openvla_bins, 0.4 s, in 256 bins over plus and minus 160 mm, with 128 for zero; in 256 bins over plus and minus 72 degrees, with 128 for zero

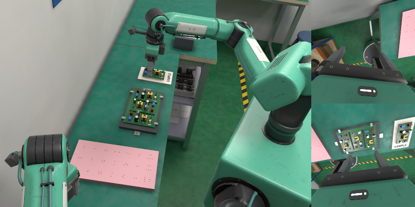R -19 -146 1246, -11 75 65, 13 -64 76, 70. L -235 253 730, -11 75 65, 49 -53 69, 110. Camera 915, 11 -75 -65

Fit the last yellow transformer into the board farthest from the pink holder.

done
